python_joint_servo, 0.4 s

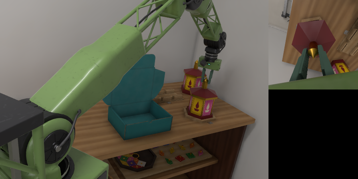R joints 8 58 66 0 56 168, 1064 -148 196, 0 0 -100, -6 100 0, 26. Torso joints 766. Base. Camera -297 -432 681, 82 43 -39, 50 -86 9
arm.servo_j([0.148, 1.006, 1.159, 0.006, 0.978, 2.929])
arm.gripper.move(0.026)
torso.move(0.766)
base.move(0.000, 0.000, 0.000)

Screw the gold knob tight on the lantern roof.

arm.gripper.move(0.041)
